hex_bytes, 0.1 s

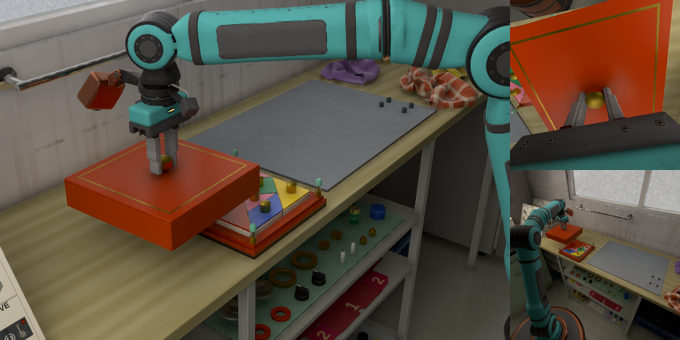R -161 533 1059, 0 100 -1, -56 -1 -83, 31. Base. Camera 1507, 0 46 89, 100 -1 0

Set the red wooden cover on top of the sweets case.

84E6F07FF7FC803812FED800800800
